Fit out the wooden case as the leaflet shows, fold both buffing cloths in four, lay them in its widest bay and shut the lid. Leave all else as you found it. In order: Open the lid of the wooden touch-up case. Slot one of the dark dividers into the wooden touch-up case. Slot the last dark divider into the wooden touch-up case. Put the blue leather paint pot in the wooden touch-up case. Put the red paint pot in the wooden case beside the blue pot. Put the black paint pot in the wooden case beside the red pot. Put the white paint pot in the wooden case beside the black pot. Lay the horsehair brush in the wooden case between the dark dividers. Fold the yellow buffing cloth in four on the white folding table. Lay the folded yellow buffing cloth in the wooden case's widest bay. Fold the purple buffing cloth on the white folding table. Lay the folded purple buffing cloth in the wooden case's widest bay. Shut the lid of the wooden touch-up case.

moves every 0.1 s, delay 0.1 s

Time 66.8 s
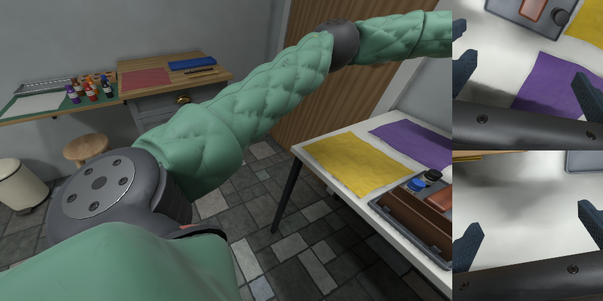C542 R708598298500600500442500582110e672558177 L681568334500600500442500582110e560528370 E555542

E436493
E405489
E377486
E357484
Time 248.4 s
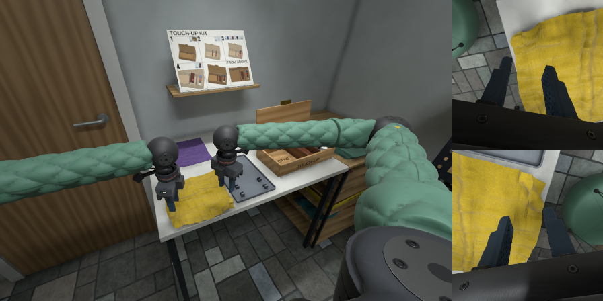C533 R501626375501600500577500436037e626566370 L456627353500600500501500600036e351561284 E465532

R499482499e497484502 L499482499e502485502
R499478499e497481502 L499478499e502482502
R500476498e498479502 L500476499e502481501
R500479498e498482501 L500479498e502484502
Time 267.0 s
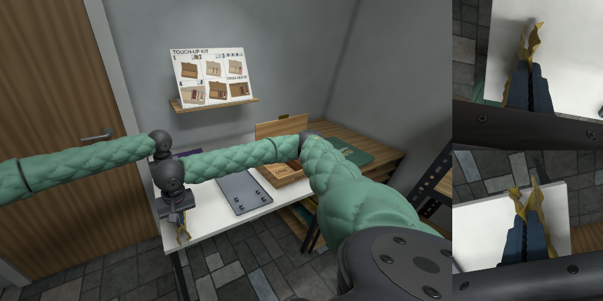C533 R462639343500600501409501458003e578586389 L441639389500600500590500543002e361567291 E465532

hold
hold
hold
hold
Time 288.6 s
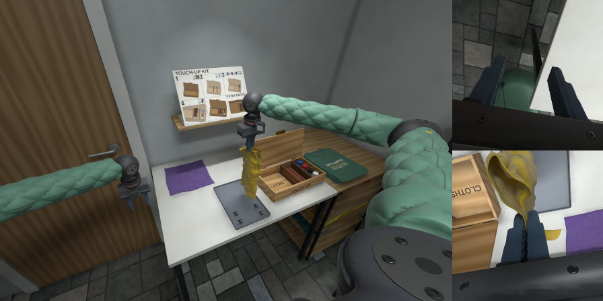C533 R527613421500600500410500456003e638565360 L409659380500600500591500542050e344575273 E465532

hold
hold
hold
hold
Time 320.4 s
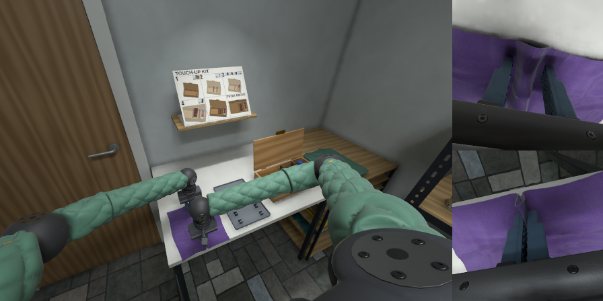C533 R477694361500600500410500457003e597606377 L456696407500600500591500542034e392601304 E465532

hold
hold
L500502498500500500494
hold
L499501498
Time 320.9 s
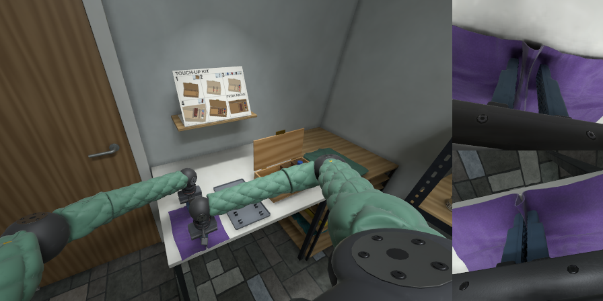C533 R477694361500600500410500457003e597606377 L456696407500600500591500542022e392601304 E465532

hold
L499501498500500500493
hold
L500502498
hold
L499501498500500500492
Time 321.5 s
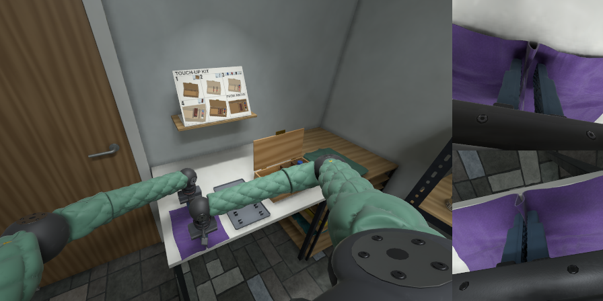C533 R477694361500600500410500457003e597606377 L456696407500600500591500542015e392601304 E465532

L499501498500500500492
L500501498500500500495
L500502498
hold
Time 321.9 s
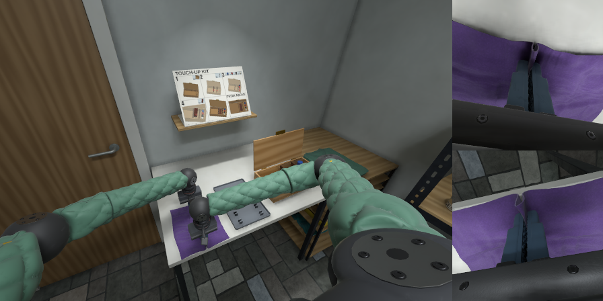C533 R477694361500600500410500457003e597606377 L456696407500600500591500542002e392601304 E465532

L500501498
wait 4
R498492498 L498493497
R497484497500501500500 L497484497
R496481497 L496478497
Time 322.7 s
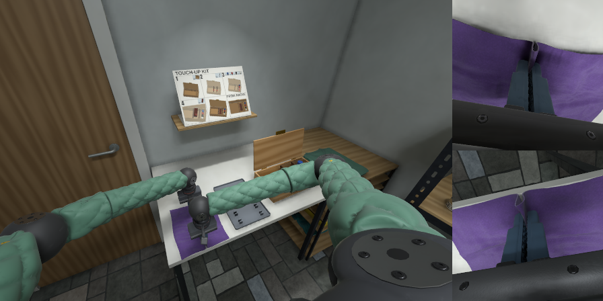C533 R476691360500600500409500458003e597605377 L455694406500600500591500542002e390599304 E465532

R496482496 L496477496
R495482494 L495477495
R494482493 L494478493
R494483493500500499500 L493481492
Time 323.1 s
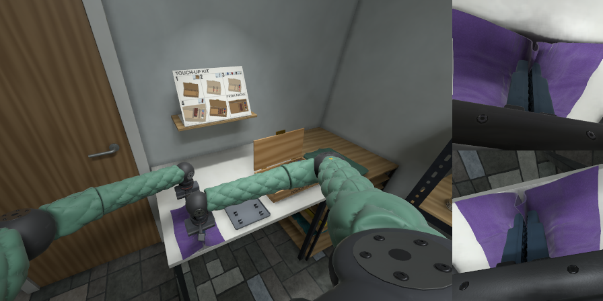C533 R474684358500600500409500458003e596603378 L453685405500600500591500542002e385595303 E465532

R493485493 L493483492e496493500
R492485491 L492484491e494494498
R492486489 L491485490e493495497
R491486488 L492485488e493496497
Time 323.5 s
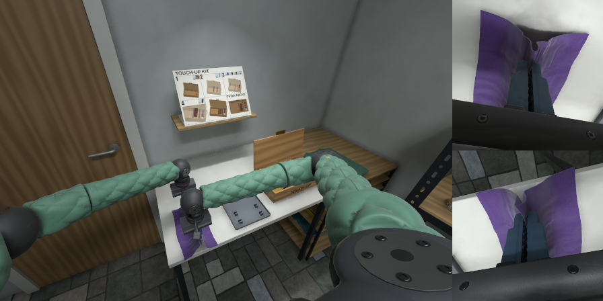C533 R472678356500600500409500458003e594603379 L450679402500600500591500542002e381591301 E465532

R491486489 L491484488e492496496
R491485489 L491485488e492496496
R490485488e487499505 L491486488
R490485488e487498505 L490485489
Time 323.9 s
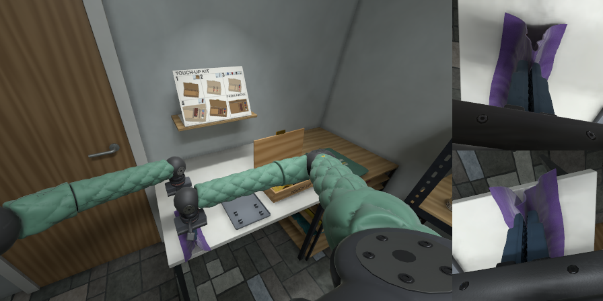C533 R468672351500600500409500458003e588602381 L446673397500600500591500542002e373587297 E465532

R491485489e487499504 L490484489
R489483487e485500505 L489482486
R488482486 L489482485
R490485487 L490485488
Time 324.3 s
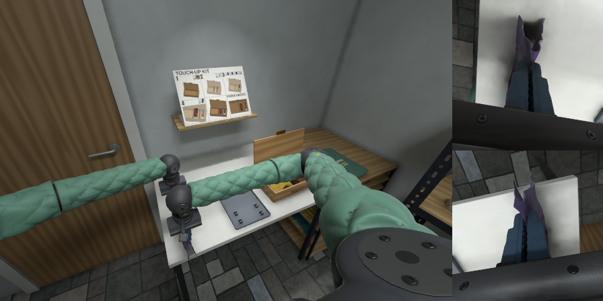C533 R463665346501600500409501458003e582602383 L442666392500600500591500542002e366582293 E465532

R493489491 L493489491
L497494495
hold
hold
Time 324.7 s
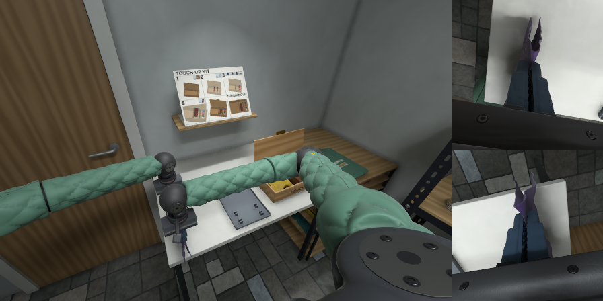C533 R462663344501600500409501458003e580602384 L440663390500600500591500542002e364581292 E465532

hold
hold
hold
hold
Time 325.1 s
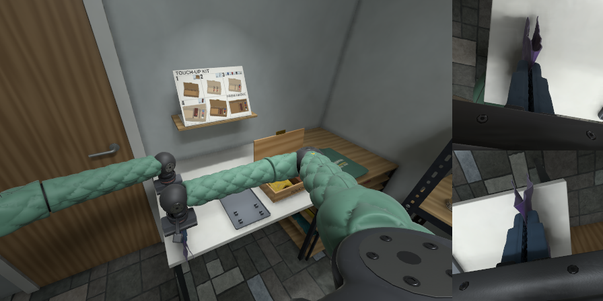C533 R462663344501600500409501458003e580602384 L440663390500600500591500542002e364581292 E465532

L500498498
hold
hold
hold
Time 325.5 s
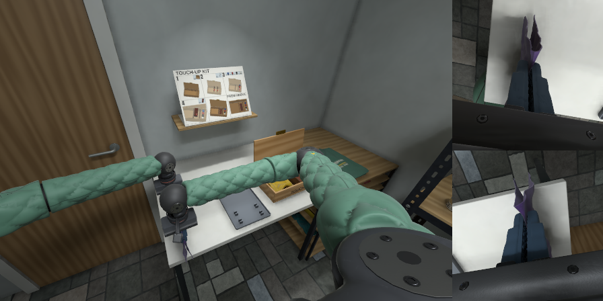C533 R462663344501600500409501458003e580602384 L440663390500600500591500542002e364581292 E465532

hold
hold
hold
hold
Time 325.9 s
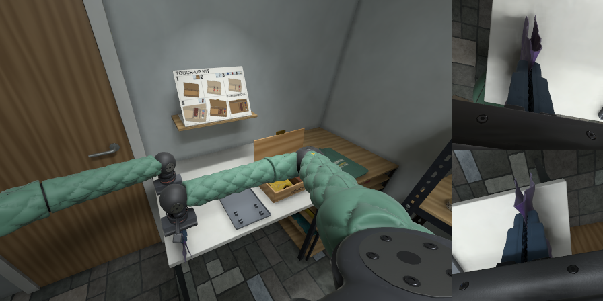C533 R462663344501600500409501458003e580602384 L440663390500600500591500542002e364581292 E465532

hold
hold
hold
hold
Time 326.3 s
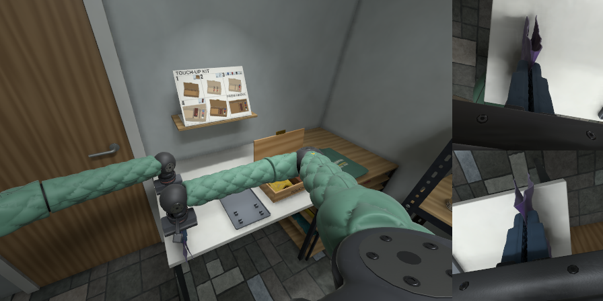C533 R462663344501600500409501458003e580602384 L440663390500600500591500542002e364581292 E465532

hold
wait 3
Le505513501
Le506521500
Le506526498
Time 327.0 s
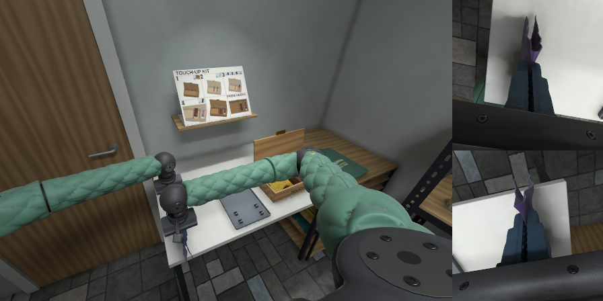C533 R462663344501600500409501458003e580602384 L440663390500600500591500542002e364583291 E465532

L501499499e507527498
R504502500500500501500 L505502501499500501500e513526502
R509506502499500502500 L509506502499500502500e518518509
R513508503499500503500 L513507503499500503500e519511511
